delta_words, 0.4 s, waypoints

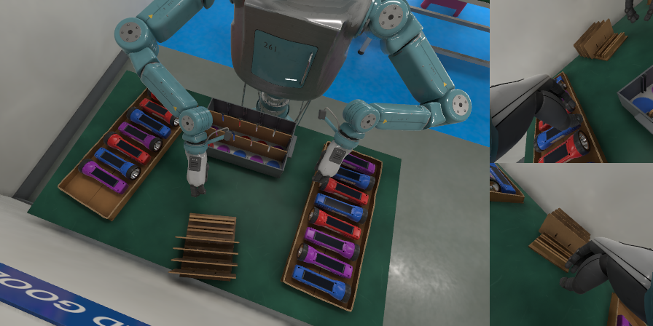R -98 756 231, 5 100 -9, -16 -8 -98, 21, tips 15 29 124, 21 65 126, 4 65 126. L 258 721 265, -8 100 3, 33 0 94, 9, tips 15 -30 124, 15 -64 125, 6 -44 74. Base. Camera 1642, 4 93 38, 100 -5 0

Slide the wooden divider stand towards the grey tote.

R right 11 down 36 near 94 tipnear 3 ccw 5 tipleft 4 open 1t500500500i500501500m500500500 L right 109 down 18 near 34 tipnear 1 cw 1 tipright 2 open 1t500500500i500499500m500500500 B500500500
